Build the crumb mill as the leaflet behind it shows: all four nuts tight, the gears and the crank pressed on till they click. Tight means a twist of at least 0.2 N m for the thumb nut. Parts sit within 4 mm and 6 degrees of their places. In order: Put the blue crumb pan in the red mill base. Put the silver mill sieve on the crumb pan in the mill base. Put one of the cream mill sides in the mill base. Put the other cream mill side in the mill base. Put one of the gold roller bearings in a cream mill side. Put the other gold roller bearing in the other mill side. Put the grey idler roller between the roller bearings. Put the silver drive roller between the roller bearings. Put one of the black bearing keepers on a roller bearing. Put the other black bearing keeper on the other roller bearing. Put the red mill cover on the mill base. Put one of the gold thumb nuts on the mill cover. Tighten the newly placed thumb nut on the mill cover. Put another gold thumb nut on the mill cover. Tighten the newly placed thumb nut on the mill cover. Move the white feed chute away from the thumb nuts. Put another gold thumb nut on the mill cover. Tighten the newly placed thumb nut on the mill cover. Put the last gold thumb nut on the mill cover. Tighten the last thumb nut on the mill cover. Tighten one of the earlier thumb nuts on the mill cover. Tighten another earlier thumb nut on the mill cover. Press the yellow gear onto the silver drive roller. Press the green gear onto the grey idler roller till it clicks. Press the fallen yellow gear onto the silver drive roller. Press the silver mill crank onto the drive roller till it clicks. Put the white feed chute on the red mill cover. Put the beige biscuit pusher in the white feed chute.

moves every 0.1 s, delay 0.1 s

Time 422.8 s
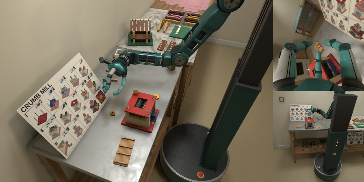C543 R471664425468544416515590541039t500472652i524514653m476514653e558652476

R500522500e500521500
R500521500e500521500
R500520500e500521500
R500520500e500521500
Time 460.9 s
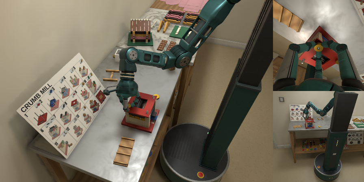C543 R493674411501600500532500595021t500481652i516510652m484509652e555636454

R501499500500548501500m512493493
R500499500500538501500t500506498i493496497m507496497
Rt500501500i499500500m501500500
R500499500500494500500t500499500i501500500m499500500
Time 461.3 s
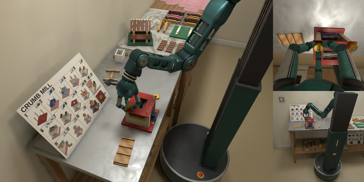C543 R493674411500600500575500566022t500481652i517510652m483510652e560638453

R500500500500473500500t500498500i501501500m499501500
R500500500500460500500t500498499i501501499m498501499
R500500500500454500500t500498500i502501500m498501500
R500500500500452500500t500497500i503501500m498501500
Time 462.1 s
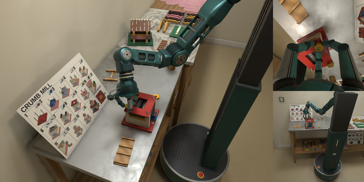C543 R493674411500600500454500589025t500480652i518511652m482510653e546629452

R500500500500508499500t500504500i501500500m499500500
R500500500501537500500t500503499i496498498m505497498
R501500500500548500500t500506497i491495496m511494495
R500500501499549500500t500510495i486492493m515491492
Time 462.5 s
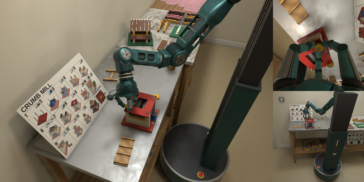C543 R493674411501600501495499600022t500481652i518510652m483510652e551633453

R500500500500549501500m513492493
R500499500500549501500i488493494
R500499500500549501500
R500499500500538501500t500505498i493496497m507496497
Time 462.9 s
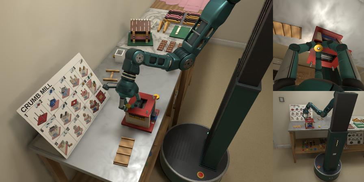C543 R493674411501600500564500577021t500482652i517510651m484509652e559638453

Rt500501500i499500500m501500500
R500499500500494500500t500499500i501500500m499500500
R500500500500473500500t500498500i501501500m499501500
R500500500500460500500t500498499i501501499m498501499
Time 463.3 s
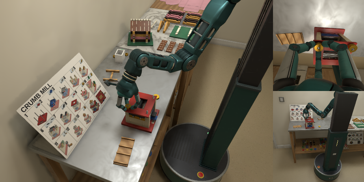C543 R493674411500600500562500579025t500480652i518511652m482510652e559638453

R500500500500454500500t500498499i502501499
R500500500500451499500t500498500i502501500m497501500
R500500500500451499500t500498500
R500500500500451500500t500503501i497498501m503498501
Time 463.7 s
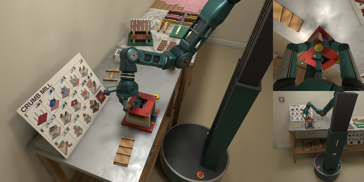C543 R493674411500600501485499599030t500477652i520512652m480512652e551633453

R499500501500452500500i493496501
R499499500500470499500i496498500
R500499500500508499500t500501500i500500499
R501500500500538500500t500505498i495497497m507496497
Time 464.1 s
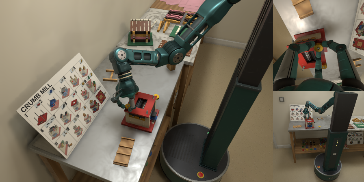C543 R493674411500600501461499592025t500479653i518510653m482511653e546629452

R501500500499548500500t500509496i490494495m512493494
R501499500499549501500t500511495i486492494m515491492
R500499500500549501500i487492493m514492492
R500499500500549500500
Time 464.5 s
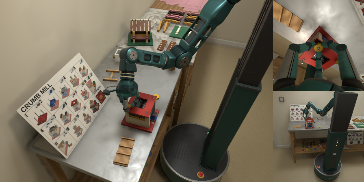C543 R493674411501600500540499591021t500481652i516509652m484509652e555636454

R501499499500548501500
R500499499500539501500i488493494m513492493
R500499499500520501500
R500498499500506501500
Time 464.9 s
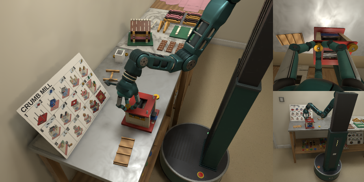C543 R493674411500600500576500565021t500481652i516509652m484509652e560639453

hold
hold
R500499500500498500500t500506498i493496497m507496497
R500499500500493500500t500501500i499500500m501500500
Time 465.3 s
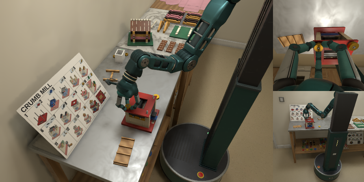C543 R493674411500600500576500565021t500481652i516510652m484509652e561639453

R500499500500479500500t500499500i501500500m499500500
R500500500500464499500t500498500i501501500m499501500
R500500500500455499500t500498499i501501499m499501499
R500501500500452500500t500497499i502501499m498501499
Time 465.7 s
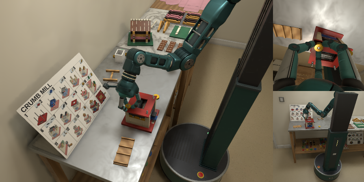C543 R493674411500600500538500593026t500479652i519511653m482510653e556636454

R499500500500451500500t500497500i503502500m497502500
R499500500500451500500t500502500i498499500m503499500
R500500501500452500500
R500500500500459499500t500504500i496498500m504497500
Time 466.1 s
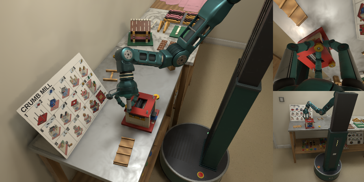C543 R493674411500600500466499594026t500479652i519511652m483510653e547630452

R499499500500492499500t500504500i496498500m501500500
R500500500500528500500t500499500i499499500m502499499
R500500500500546500500t500503498i494497497m509495496
R501500500500549500500t500508496i490494494m514492493
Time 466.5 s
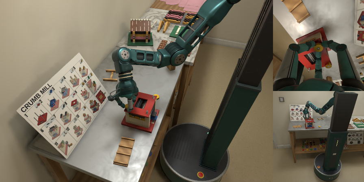C543 R493674411501600501498499600023t500480652i517510652m483510653e549632453

R501500500500549501500t500511495i487493493m515491492
R500499500500549501500t500510496
R500499499500549501500
R500499500500545501500t500507497i491495496m510494495
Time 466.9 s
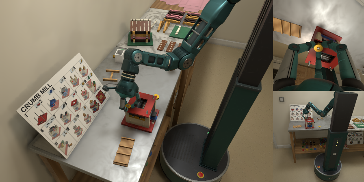C543 R493674411501600500565499576021t500481652i517510652m484509652e558638453

R500499500500526501500t500502499i497498498m504498498
R500499500500504501500t500499500i501500500m499500500
R500499500500481500500t500499500i501501500
R500499500500463500500t500498500i501501500m499501500
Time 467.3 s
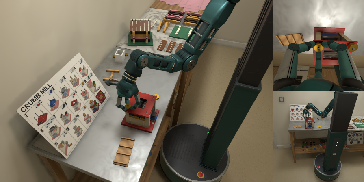C543 R493674411500600500566500575025t500479652i518510652m483510653e559638453

R500500500500455500500t500497500i502501500m498501500
R500500500500452500500t500497500i502501500m497501500
R499500500500451499500t500499500
R499500500500451499500t500502501i498499501m503498500
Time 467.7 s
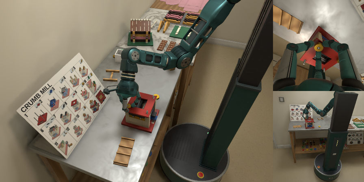C543 R493674411500600501502499600030t500476652i520512652m480511653e552634453

R500500500500452500500t500508501i496498500m505497500
R500500500499458500500t500504501i496497500
R500499500499492499500t500506500i495497500m501499500
R499500500500529500500t500503498i495497498m506497497
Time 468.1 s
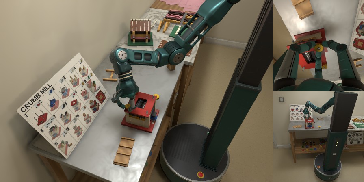C543 R493674411500600500456500590024t500481654i518510653m482510654e545628451

R500500500501546500500t500508496i490495495m512493494
R501500501500549500500t500511494i486492492m517490491
R500500500500549500500
R500499500500549501500m515491492
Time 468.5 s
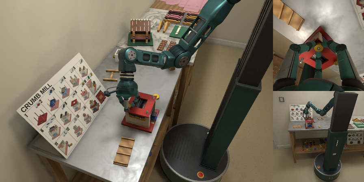C543 R493674411501600501525499597021t500482652i517510653m484509653e554635454

R501499500500549501500
R501499500500545501500t500508496i490494494m511494494
R500499500500526501500t500503499i496498499m504498499
R500499500500504501500t500499500i501500500m499500500
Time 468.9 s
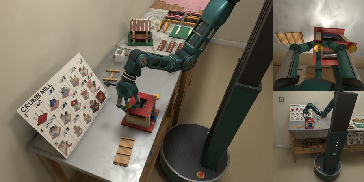C543 R493674411500600500575500567022t500481652i517510653m484509653e560638453

R501499500500481500500m499501500
R501500500500463500500t500498500i501501500m499501500
R500500500500455500500t500498499i502501499m498501499
R499500501500452500500t500495499i504502499m495503499
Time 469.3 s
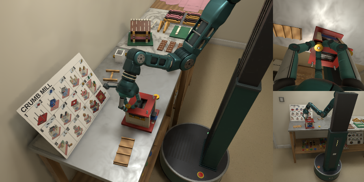C543 R493674411500600500529500596027t500478652i519511653m482511653e556637454

R499500500500451500500t500496500
R500500500500452499500t500503500i497498500m503498500
R500500500500452499500t500508500i494497500
R499499500500458500500t500505500m504498500
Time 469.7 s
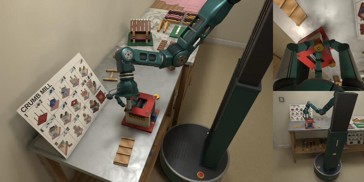C543 R493674411500600501466500594026t500480652i519511653m482511653e547630452

R499499500500492500500t500505500i498499500m505497500
R500500500500529500500t500503498i497498498m504497498
R501500501500546500500t500507497i492495496m510494495
R501500501500549500500t500510495i487493493m515491492
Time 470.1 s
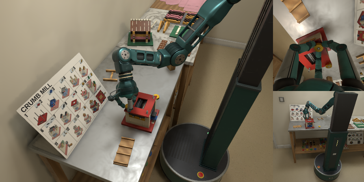C543 R493674411500600501488499599023t500481652i517510652m483510653e550632453

R500499500499549500500t500511495i487492493
R500499500500549501500m513493493
R500499500500549501500
R500499500500545501500t500508497i491495496m510494495
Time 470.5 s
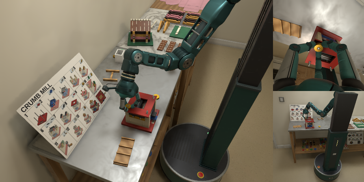C543 R493674411501600500558499581021t500481652i517510652m484509652e558638453

R500499500500526501500t500503499i497498499m503498499
R500499500500503501500t500499500i501500500m499500500
R500499500500481500500t500499500
R501499500500464500500t500498500i501501500m499501500
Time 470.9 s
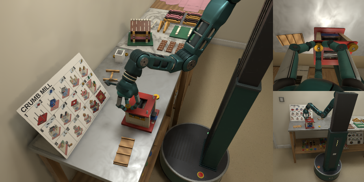C543 R493674411500600500566500575025t500480653i518510652m482510653e559638453

R500500500500455500500t500498499i502501499m498501499
R500500500500452500500t500496499i503502499m497502499
R500500500500451499500t500497500m496502500
R500500500500451499500t500502501i498499501m502499501
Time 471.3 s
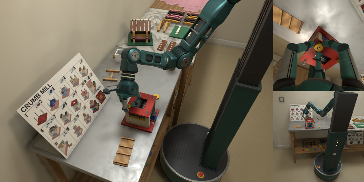C543 R493674411500600501493499600032t500476652i521512652m479512652e552634453

R499500500500452500500t500508501i492496501
R499500500500458500500t500505500m504497500
R500499500500492499500t500506500i498499500m505497500
R500500500500529499500t500504498i496498498m505497498
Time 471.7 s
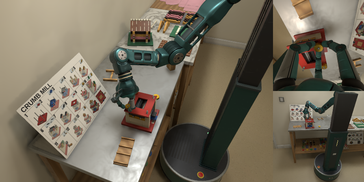C543 R493674410500600501456499590024t500481653i517510654m482511654e545628451

R501500501500546500500t500508496i491495495m510494495
R501500501500549501500t500511494i486492492m515491491
R501500500500549501500t500512494i485492492
R501499500500549501500
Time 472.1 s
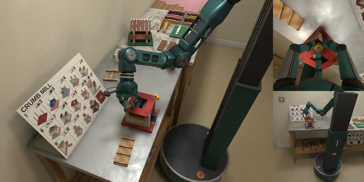C543 R493674411501600501524499597021t500481652i516510653m483510652e554635454

R501499500500549501500
R501499500499546501500
R501499500499529501500
hold
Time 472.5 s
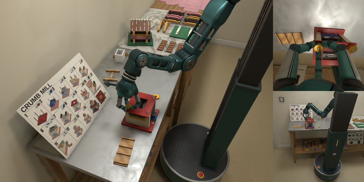C543 R493674411500600499576500565021t500481652i516510653m483510652e560639453

hold
hold
R501499500500498500500t500506498i493496497m507496497
R501499500500494500500t500499500i499500500m501500500
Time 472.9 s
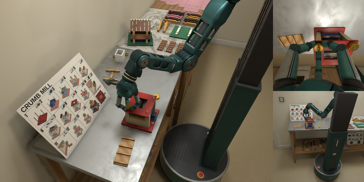C543 R493674411500600499576500565022t500481653i517510653m483510652e561639453

R501499500501479500500i501500500m499500500
R501500500501464500500t500499500i501501500m499501500
R500500500500455500500t500499500i502501500m498501500
R500500500499452499500t500498500m497502500
